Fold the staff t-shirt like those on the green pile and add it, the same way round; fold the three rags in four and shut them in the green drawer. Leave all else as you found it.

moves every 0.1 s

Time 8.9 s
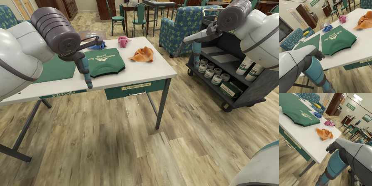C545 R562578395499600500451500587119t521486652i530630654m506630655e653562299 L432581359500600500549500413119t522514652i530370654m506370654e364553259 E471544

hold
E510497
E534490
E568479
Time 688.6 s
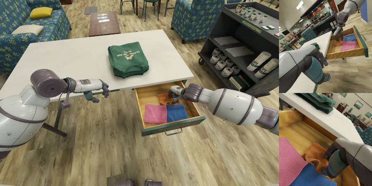C555 R557681362501600496479504598029t522534652i530583654m506585654e646592264 L442632334507600506425509434030t521467653i530417654m505416654e353617231 E500555

Rt500498500i500502500m500501500
Ri500503501m500501501
Rt500498501
hold
R500501500
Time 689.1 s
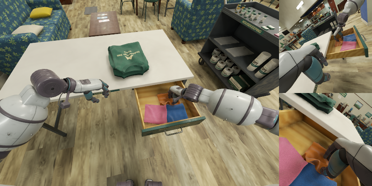C555 R557681362501600496479504598035t521530653i530586655m506586655e646592264 L442632334507600506425509434030t521467653i530417654m505416654e353617231 E500555

R500502500
R500502500
R500502500
R500503500
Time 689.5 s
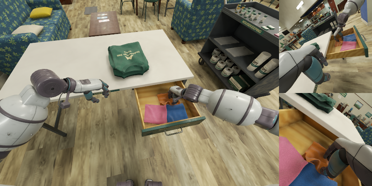C555 R557682362501600496479504598035t521530653i530585655m506586655e646593264 L442632334507600506425509434030t521467653i530417654m505416654e353617231 E500555

R500503500
R500502500
R500503500
R500503501
R500502504i500501500
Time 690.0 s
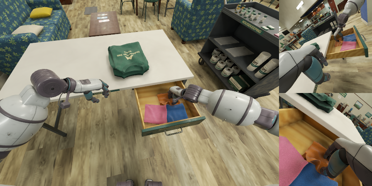C555 R557682363501600496479504598034t521530653i530585654m506585655e645593264 L442632334507600506425509434030t521467653i530417654m505416654e353617232 E500555

R501502506t500501500
R501502507m500501500
R501502506
R501503506i501502501
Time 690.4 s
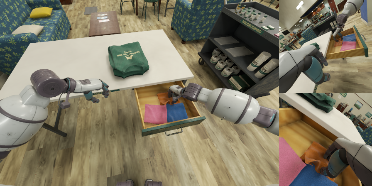C555 R557682365501600496479504598034t521530653i530584654m506585654e645594266 L442632334507600506425509434030t521467653i530417654m505416654e353617231 E500555

R501502506i501503501
R501502506
R501503507
R502503507i500504500
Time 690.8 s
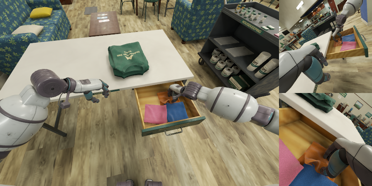C555 R557682368501600496479504598034t521530653i530584655m506586654e644594267 L442632334507600506425509434030t521467653i530417654m505416654e353617232 E500555

R502503507
R502502506
R501502506t500502499i499504501
R501502507i499503501m499501500
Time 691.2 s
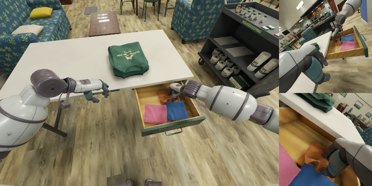C555 R558682370501600496479504598035t522530653i530586654m506586654e643594268 L442632334507600506425509434030t521467653i530417654m505416654e353617231 E500555

R502502507
R502503506
R501503504t499500500
Ri500502501
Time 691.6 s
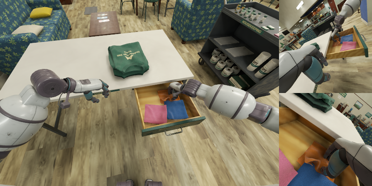C555 R558682372501600497479503598034t521531653i529586655m505586654e643594269 L442632334507600506425509434030t521467653i530417654m505416654e353617232 E500555

Rt499499501
Rm501500501
Rm501500500
Rt500499500
R500500500500500500500
Ri501503500
R500500500
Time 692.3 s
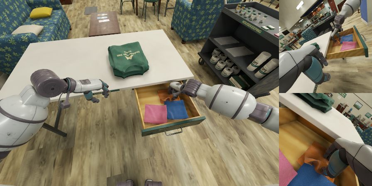C555 R558682372501600497479503598036t521530653i530587655m506586654e643594269 L442632334507600506425509434030t521467653i530417654m505416654e353617231 E500555

R500497500
R500494500
R500492500i500499500
R500492500t500499500m500501500
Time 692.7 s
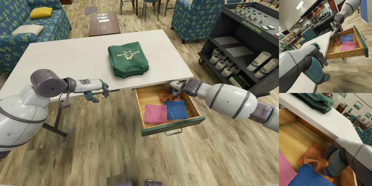C555 R558680372501600497479503598036t521530653i530588655m506586654e643593269 L442632334507600506425509434030t521467653i530417654m505416654e353617231 E500555

R500493500500502500500t500495500i499502500m500504500
R499494499500504500500t500492500i499507500m500508500
R498496496501505500500t500490500i500510500m500510500
R498497494502505500500t500489500i500511500m500511500
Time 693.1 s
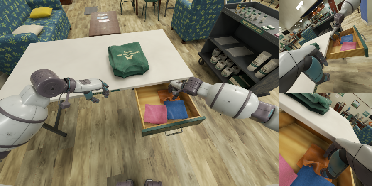C555 R558677371501600497484503599049t521523653i530593655m506593654e643593268 L442632334507600506425509434030t521467653i530417654m505416654e353617231 E500555

R498498493502506500500t500488500i500511500m500511500
R498498493502506500500t501488500i500511500m500511500
R498500492501504501500t501490500i500509500m500509500
R499501492501503500500
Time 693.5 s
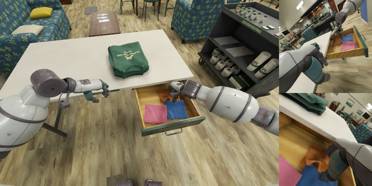C555 R557677368500600500491500600077t521509653i530607655m506607654e644595265 L442632334507600506425509434030t521467653i530417654m505416654e353617231 E500555

R500501492
R500503492t500499500
R501505495
R500507498
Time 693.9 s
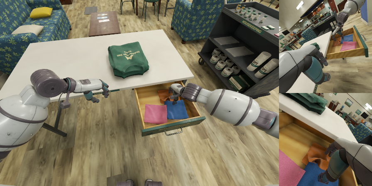C555 R557678365500600500493500600082t522506653i530609655m506609654e644596263 L442632334507600506425509434030t521467653i530417654m505416654e353617231 E500555

R500508500
R500507500
R500505500
R500504500
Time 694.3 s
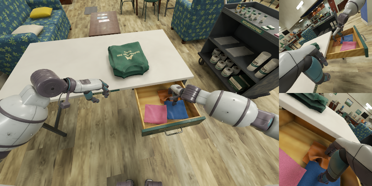C555 R557680365500600500493500600082t521506653i530609655m506609654e644597263 L442632334507600506425509434030t521467653i530417654m505416654e353617231 E500555

R500503500
hold
hold
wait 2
R500502500
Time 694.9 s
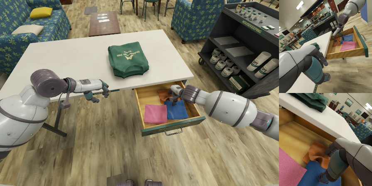C555 R557681365500600500493500600082t521506653i530609655m506609654e643597263 L442632334507600506425509434030t521467653i530417654m505416654e353617231 E500555

R500503500
R500503500
R500502500
R500502500
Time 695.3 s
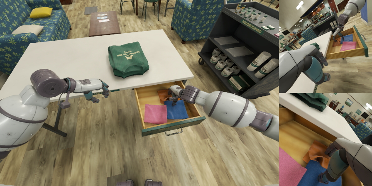C555 R557682365500600500493500600082t521506653i530609655m506609654e643598263 L442632334507600506425509434030t521467653i530417654m505416654e353617231 E500555

R500503500
R500503500t500499500i500501500m500502500
R500503499t500497500i500503500m500504501
R500503498t500498500i500502500m500503501
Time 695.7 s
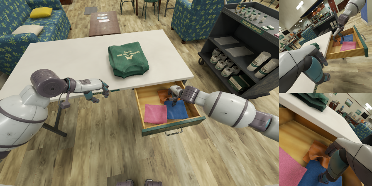C555 R557683365500600501493499600083t521506653i530610655m506610654e643598263 L442632334507600506425509434030t521467653i530417654m505416654e353617231 E500555

R500502497t500495500i500505500m500506501
R500503496t500497500i500503499m500504500
R500503496t500493500i500504500m500508500
R501502497t500495500i500501500m500506500
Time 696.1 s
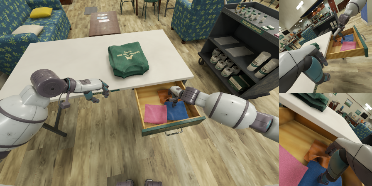C555 R557683364500600501493499600091t521502653i530614655m506614654e644598262 L442632334507600506425509434030t521467653i530417654m505416654e353617231 E500555

R501502497t500492499i500504500m500508500
R501502497i500502500m500507500
R501502497t501492499i500505500m500509500
R501502497t501496500i500502500m500506500
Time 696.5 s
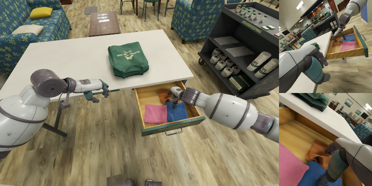C555 R557683363500600501493499600105t521494653i530618655m506621654e644598261 L442632334507600506425509434030t521467653i530417654m505416654e353617231 E500555

R500502497t501494500i500504500m500508500
R500503497t500494499i500505500m500508499
Ri500506500
R501502499m500504500
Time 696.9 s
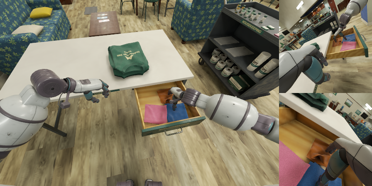C555 R557683362500600501493499600118t522488652i530624655m506629654e644598261 L442632334507600506425509434030t521467653i530417654m505416654e353617231 E500555

Rt500499500
Rt500501501m500499501
Rt500502501m500497501
Rt500503501m500496501
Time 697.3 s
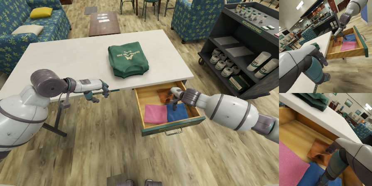C555 R557683362500600501493499600119t522487652i530626655m506631654e645598261 L442632334507600506425509434030t521467653i530417654m505416654e353617231 E500555

R500500500500500500500t500503501i500499500m500495501
Rt499504501i500499499m500494500
R500500499499500500500m500495500
R500498499t499503501i500500499m500496500
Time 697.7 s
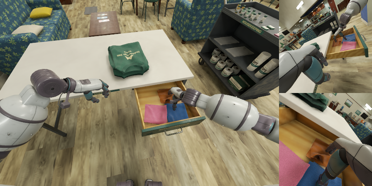C555 R557683361500600501493499600114t521490653i530624654m506626654e645598260 L442632334507600506425509434030t521467653i530417654m505416654e353617231 E500555

R500495500i500500501
R500493500t500501500i500500501
R500493500t501500500m500501500
R500494500
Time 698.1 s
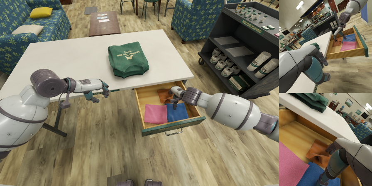C555 R557680361500600501493499600111t521492654i530625655m506624655e645597260 L442632334507600506425509434030t521467653i530417654m505416654e353617231 E500555

R500494501m500499500
R500494502499501500500t500503500i500497500m500495500
R500494503t500507500i500493500m500492500
R500495504499501500500t500510500i500491500m500490500
